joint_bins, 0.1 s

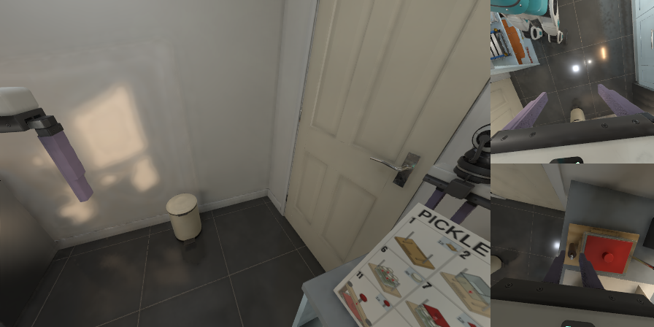R joints 95 65 -90 70 -89 95 70, 499 -506 135, 0 0 -100, -90 -43 0, 36. L joints 148 65 -116 104 -61 111 -124, 361 356 331, 0 0 -100, -29 96 0, 128. Torso joints 389. Base. Camera 160 3 523, 86 3 -51, 3 -100 0

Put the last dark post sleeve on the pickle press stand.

131 130 130 125 127 133 121 79 128 128 128 128 128 128 128 255 128 128 128 128
